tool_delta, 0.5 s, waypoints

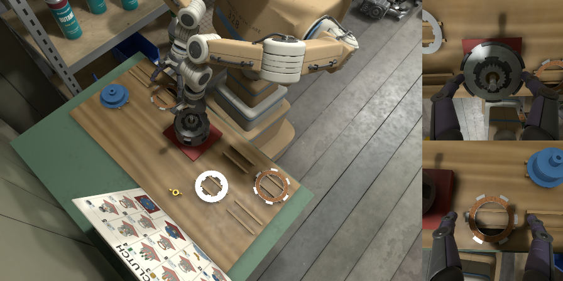R -150 908 654, -37 85 -39, -73 0 69, 126, tips 0 -75 146, 0 74 146. L -46 860 492, -8 99 -8, -73 0 69, 104, tips 0 61 146, 0 -60 147. Base. Camera 970, 2 90 44, 100 -2 0

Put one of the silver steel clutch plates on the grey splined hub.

R500500500500500500499 L500500507500500500484t500494501i500509501 B500500500
